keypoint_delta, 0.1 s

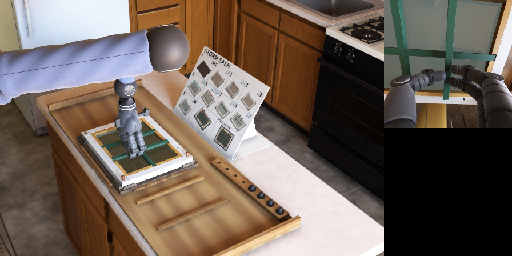R -209 1094 1525, 2 100 -3, 54 -3 -84, 6, tips 0 -15 159, 15 13 161, -15 13 161. Base. Camera 1150, 0 54 84, 100 -1 0

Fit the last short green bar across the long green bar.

R500501500503499495497500505t500509494i500494497m500494497 B500500500
